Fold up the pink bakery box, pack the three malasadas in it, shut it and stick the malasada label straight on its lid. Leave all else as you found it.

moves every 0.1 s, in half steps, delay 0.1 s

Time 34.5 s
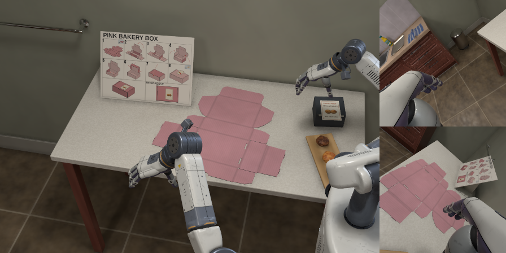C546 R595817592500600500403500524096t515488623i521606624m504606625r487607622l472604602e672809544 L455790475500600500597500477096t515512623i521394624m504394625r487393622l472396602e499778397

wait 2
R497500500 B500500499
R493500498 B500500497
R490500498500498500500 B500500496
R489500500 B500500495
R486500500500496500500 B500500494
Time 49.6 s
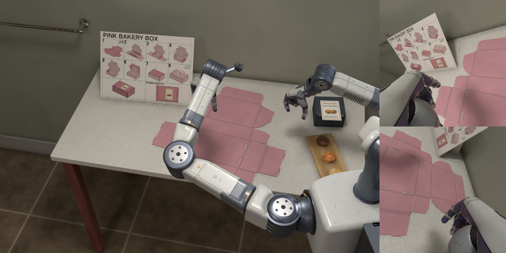C546 R577837586507599487437514577038t515510624i515582625m507544575r490540566l478539560e665806546 L494817589503600492537491408072t515512623i515394624m506456574r490460566l479461560e474791496

R453564492493548493500t501520497i502481497m500500498r500500498l500500498 L434594561500516500500
R459560495494540494500t499493501i499508501m500500502r500500501l500500501 L443590556500514500500
R466558497496532496500 L450588552500512500500
R473554498496524496500 L457584547500510500500
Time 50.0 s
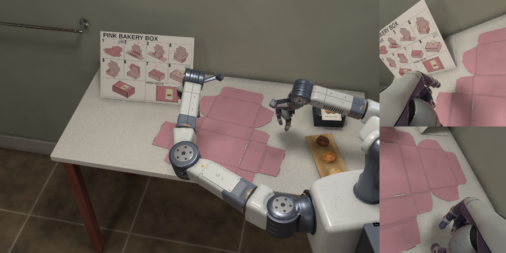C546 R567850584506598479469522592016t516524623i516568624m507544573r490540565l479539558e651810545 L481837602503599490526489404072t515512623i515394624m506456574r490460566l479461560e479799502

R482552501497516497500t500496500 L466580539501508501500
R489548503 L473576532
R493546501 L480574525503502500500
R497542503 L488570522503502500500
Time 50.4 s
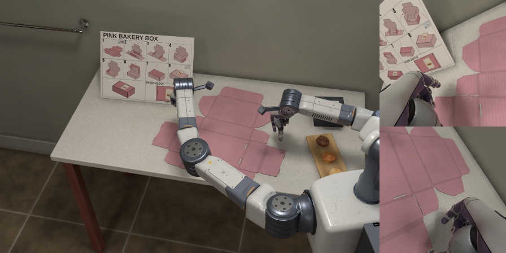C546 R563861584505597476481525595033t515513625i515580626m507544575r490540566l479539560e644815544 L473853610502599489521489403072t515512623i515394624m506456574r490460566l479461560e487805510

R499540504e499516496 L493568518503502503500
R500538506e500510497 L497564514504500504500
R498534507 L498560510507498504500
R500532508 L500558506510496504500
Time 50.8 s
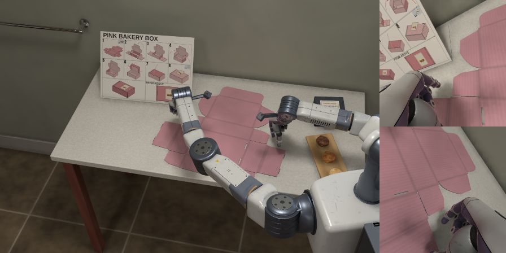C546 R562870585505597476481524595033t515513625i515580626m507544575r490540566l479539560e643819543 L472867614501600491520491402072t515512623i515394624m506456574r490460566l479461560e494811515

R501522507 L501542504510496504500e487518487
R501512504 L501522501
R501502501
hold
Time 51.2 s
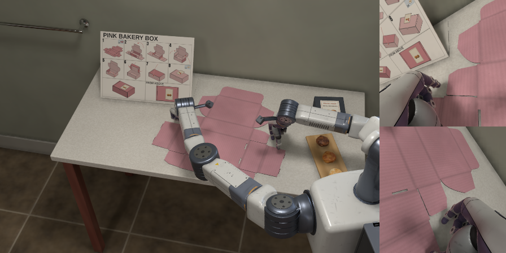C546 R562874586505597476481524595033t515513625i515580626m507544575r490540566l479539560e642821542 L472876615499600496522497402072t515512623i515394624m506456574r490460566l479461560e493815514

hold
R497510500 L497512497501500501500
R496520499 L494522497
R494522497 L494526497501500501500
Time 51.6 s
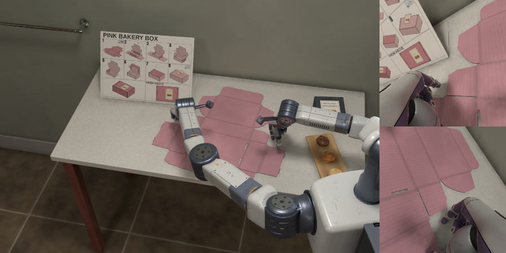C546 R562875586505597476481524595033t515513625i515580626m507544575r490540566l479539560e642821542 L472877615498600497522497402072t515512623i515394624m506456574r490460566l479461560e492816513

R496518499 L499518501503498500500
R500512500 L500512500
R500508500 L500508500501500501500
L500506500
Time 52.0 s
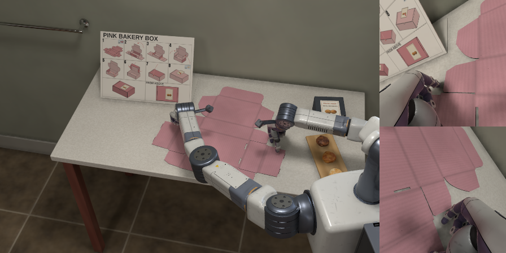C546 R561879586505597476481524595033t515513625i515580626m507544575r490540566l479539560e641823542 L471881615498600498523499403072t515512623i515394624m506456574r490460566l479461560e493818513

Ri500501500
hold
hold
R494504497 L500502497
R487502496 L502500493
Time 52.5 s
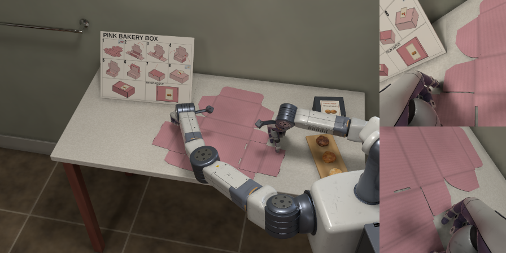C546 R561879586505597477481524595033t515513625i515580625m507544575r490540566l479539560e641823542 L471881615497600498522499403072t515512623i515394624m506456574r490460566l479461560e493818513

R486500491i501502500 L502498487
R489500489 L502498482
R493500482 L505498470
R498500475 L508498462
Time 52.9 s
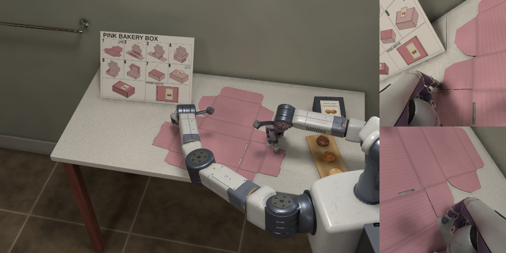C546 R559879585505597477481524595034t515513625i515581625m507544575r490540566l479539560e640823541 L472881612497600498522499403072t515512623i515394624m506456574r490460566l479461560e488818509

R503500472 L508498453
R509500469i500499500 L509500449
R515502466 L511502442
R520502464e531502503 L512500438
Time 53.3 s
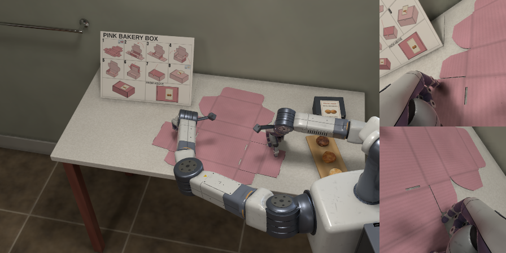C546 R559878579505597477481524595035t515513625i515582625m507544575r490540566l479539560e642824541 L473881603497600499522499403072t515512623i515394624m506456574r490460566l479461560e479817499

R525502459i500498500 L512500432
R525502456 L514500428
R523502455i500498500 L517500425
R525500454 L517500428
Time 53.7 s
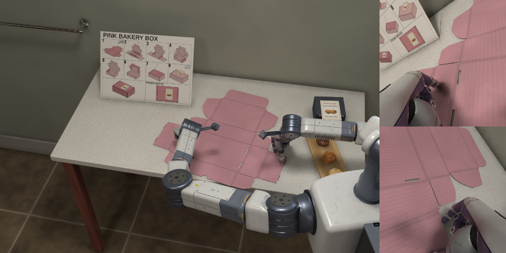C546 R564878571505597477481524595034t515513625i515581625m507544575r490540566l479539560e649825542 L476881590497600499522500403072t515512623i515394624m506456574r490460566l479461560e470816486

R528500448 L522500434e475482446
R529502444 L528502440
R529502444 L529500444
R528500448e527504499 L528500448
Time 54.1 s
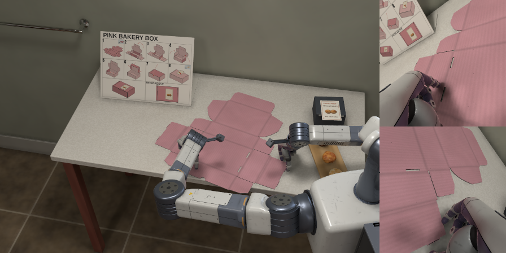C546 R569878560505597477481524595034t515513625i515580625m507544575r490540566l479539560e656828541 L480880576497600499522500403072t515512623i515394624m506456574r490460566l479461560e465813474

R522500459e521500499 L522500459
R515502472i500499501 L516500471
R507502485 L507502485
hold
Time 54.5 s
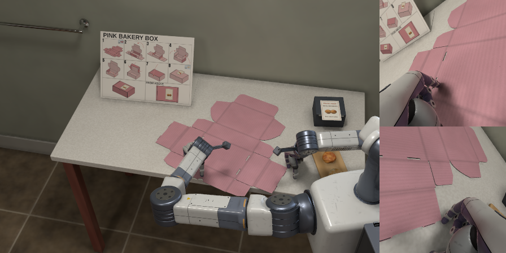C546 R574878551505597477481524595033t515513625i515580625m507544575r490540566l479539560e661829541 L485880567497600499522500403072t515512623i515394624m506456574r490460566l479461560e463811468

Ri500500499
hold
R500498500 L501498501
R500486500i500501500 L500484500
R499476501 L500472506
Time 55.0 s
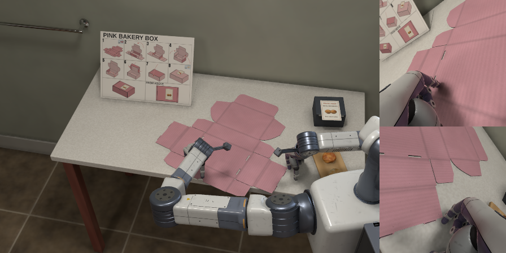C546 R574878551505597476481524595033t515513625i515580625m507544575r490540566l479539560e661829541 L485880566497600498522499403072t515512623i515394624m506456574r490460566l479461560e463811467

R493478507 L497476528499500499500
R486488517 L494490559496500499500
R468498542 L486496600492502497500
R452502563 L483496631490502496500
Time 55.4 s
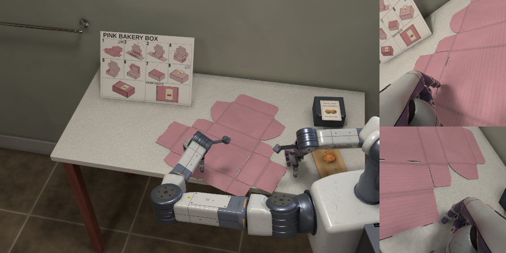C546 R573874552505597476481524595034t515513625i515580625m507544575r490540566l479539560e659827541 L485876571498600497522498403072t515512623i515394624m506456574r490460566l479461560e464811472

R451502562 L483496637492502494500e563510625
R463502548 L484498621493502496500
R474502534 L484494607494502497500
R487508518 L489494589494502500500
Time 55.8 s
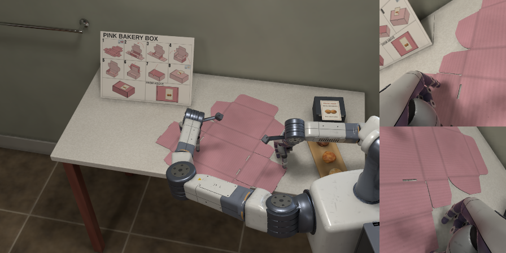C546 R564875564505597476481525595034t515513625i515580625m507544575r490540566l479539560e650825542 L481876598502599490520490403072t515512623i515394624m506456574r490460566l479461560e476814497

R497516506e497500500 L492502566
R500518500 L495514535499500501500
R500512500 L496524510
R499508499 L497524500
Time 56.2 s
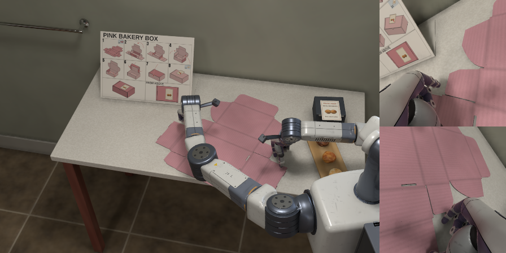C546 R563878566505597476481524595034t515513625i515580625m507544575r490540566l479539560e648825542 L480876612503599487519486403072t515512623i515394624m506456574r490460566l479461560e492815513

R499506499 L500516500
L500508500
hold
hold
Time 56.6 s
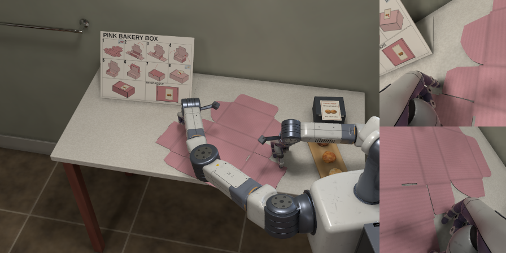C546 R562879566505597476481524595033t515513625i515580625m507544575r490540566l479539560e648826542 L480880612502599487519487403072t515512623i515394624m506456574r490460566l479461560e493817514

hold
hold
R493500498 L500502497
R485500496 L500502492
R482500493 L500502486
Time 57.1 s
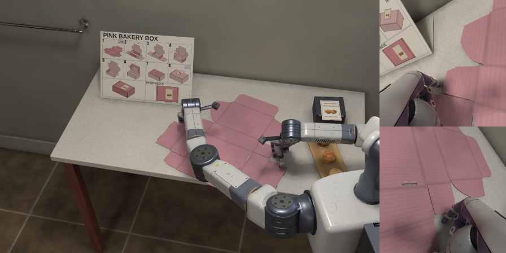C546 R562879566505597476481524595034t515513625i515580625m507544575r490540566l479539560e648826541 L480880611502599487519487403072t515512623i515394624m506456574r490460566l479461560e493817513

R486500491 L499502479
R493500490i500500501 L500502469
R500500486 L502502459
R507500485 L501500455i500502501
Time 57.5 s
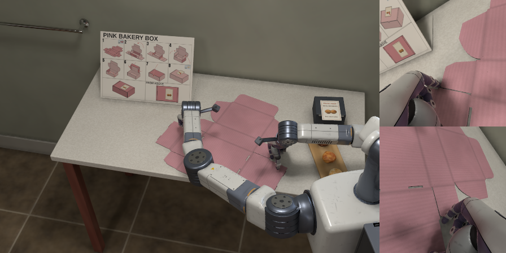C546 R559878564505597476481524595034t515513625i515581625m507544575r490540566l479539560e645826541 L480880607502599487519487403072t515512623i515393623m506456574r490460566l479461560e487817508

R514502483 L502500453i500503501e460494456
R520502483 L504502449e460490450
R524502482 L506502444i500503501e460490447
R526502481i500500499 L505502439i501501501
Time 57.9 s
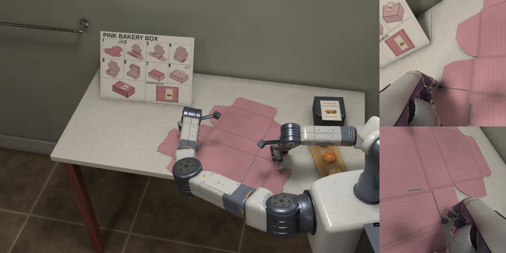C546 R562878561505597477481524595034t515513625i515580626m507544575r490540566l479539560e648827541 L480880597502599488520487403072t515512623i515395624m506456574r490460566l479461560e478816498

R526502481 L507502438
R526502481 L507502438
R524500482 L508500439
R523500481i500501500 L511500439
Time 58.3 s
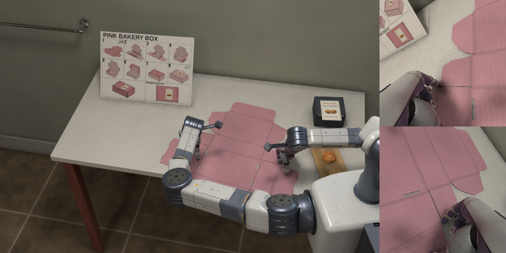C546 R567879557505597477481524595033t515513625i515580625m507544575r490540566l479539560e654828541 L481880585502599488520487403072t515512623i515394623m506456574r490460566l479461560e470815486

R523500481 L511500442
R520500483 L511502448i500503501
R520500486 L508502453
R514500489 L508500462
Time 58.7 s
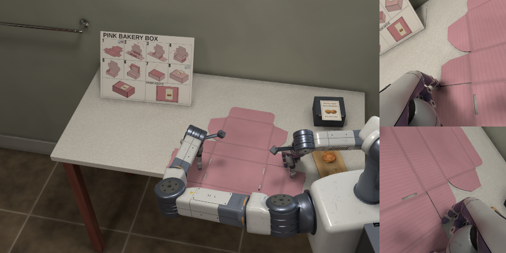C546 R572878553505597477481524595034t515513625i515581625m507544575r490540566l479539560e658829541 L483880573502599487520487403072t515512623i515394623m506456574r490460566l479461560e465813476

R511502492 L507500470
Ri500499500 L504502485
hold
R500500500 L500502500
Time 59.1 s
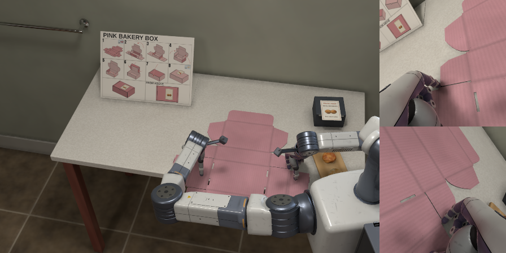C546 R574879551505597477481524595034t515513625i515581625m507544575r490540566l479539560e661829541 L485880566502599487520487403072t515512623i515395624m506456574r490460566l479461560e464812471

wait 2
Ri500500501
hold
Li501502500
hold
Li501503501
Li501504502
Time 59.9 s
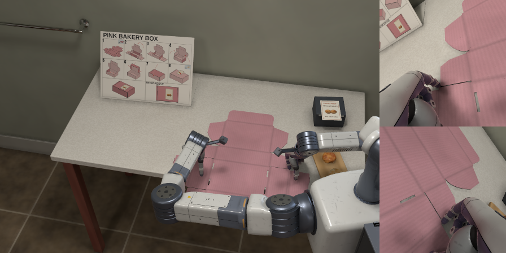C546 R574878551505597476481524595033t515513625i515580626m507544575r490540566l479539560e661829541 L485880566502599487520487403072t515512623i515395623m506456574r490460566l479461560e464812471

Li501506502
Ri501501499 Li501507502
Li501507502
Li501507502
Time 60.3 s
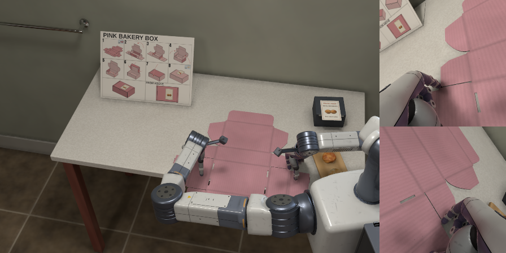C546 R574878551505597476481524595033t515513625i515580626m507544575r490540566l479539560e661829541 L485880566502599487520487403071t515512623i515397624m506456574r490460566l479461560e464812471

Li500507502
Ri500501500 Li500507502
Li501507502
hold
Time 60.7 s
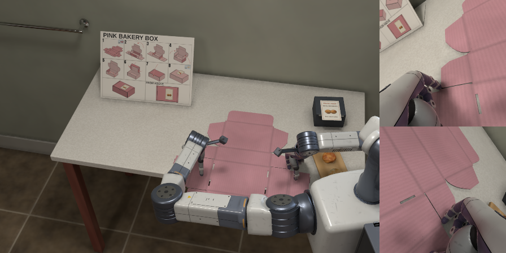C546 R574878551505597476481524595033t515513625i515580625m507544575r490540566l479539560e661829541 L485879566502599488520487403069t515512623i515400625m506456574r490460566l479461560e464812471

hold
hold
Ri500501501 Li501505501
hold
Li501504501
Ri500502500
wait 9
R504472504i499502500e504480507 L497470508t500490501i500514501
R510446510e508466511 L494442511500502500500t500489501i500513500
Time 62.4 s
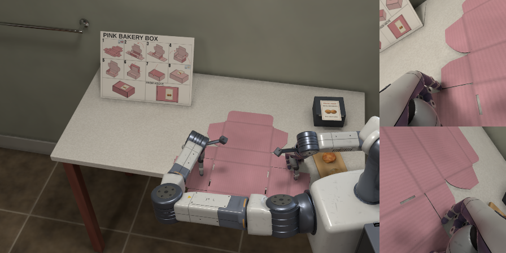C546 R574878551505597476481524595033t515513625i515580626m507544575r490540566l479539560e661829541 L485879566502599488520488403069t515512623i515401625m506456574r490460566l479461560e464812471

R511446523499502501500 L499446496503514503500t500486501
R511468534497502503500i500499500 L508476465503528506500t500487500i500507499
R508482557493502504500i501499500 L517496431504554513500t500487500i500504500
R507488576489502505500 L523500406510576519500t500491500i500504500
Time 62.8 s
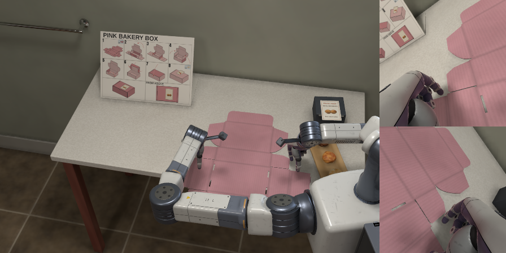C546 R576869555504597475481525595034t515513625i514582626m507544575r490540566l479539560e663824542 L485871565499599489510489401045t515496625i515415626m506456574r490460566l479461560e462809467

R507490593486502508500 L528500389511590523500t500490500i500511499m500500499r500500499l500500499
R509490601486504511500 L533500382512596524500t500498500i500502500m500501500r500500499l500501500
R508492609483504511500 L537500380512600524500i500498500r499500500
R507494613483504511500e469480508 L540500383511596523500m500500501r500500501l500500501
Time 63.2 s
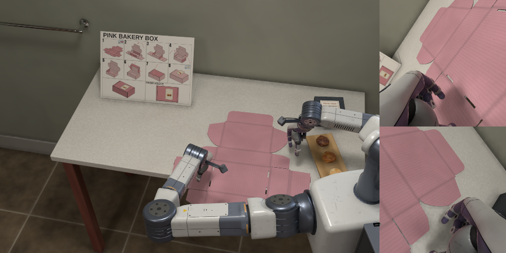C546 R578867573498594466481533593034t515513625i515581626m507544575r490540566l479539560e663822543 L489871543480598503453493412029t515485624i515424625m506456574r490460566l479461559e460802447

R504494613486504511500 L541500396508578517500
R501494602489504508500 L539500414505558511500e512476438
R497498581491504506500 L536516437503534506500e509488461
R493504562 L530534457
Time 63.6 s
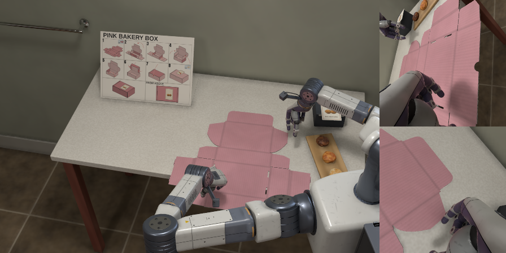C546 R579865595490589455481543588034t515513625i515581626m507544575r490540566l479539560e654818544 L497870523474594523414488450034t515487624i515420625m506457575r490460566l479461560e462794430

R491522548501502501500 L522548473
R488542537504502501500 L511546489
R490552527504502501500 L504540496
R491544517506500500500e473502493 L501532499
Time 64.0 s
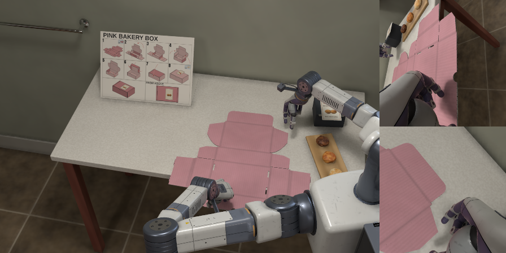C546 R577869606488588454481543588034t515513625i515581626m507544575r490540566l479539560e642816543 L502878517474593525412488455034t515487624i515420625m506456575r490460566l479461560e462794429

R493528504e492500497 L501520499
R495512489e514504503
R493504470497500500500
R491500459496500499500 L500500500
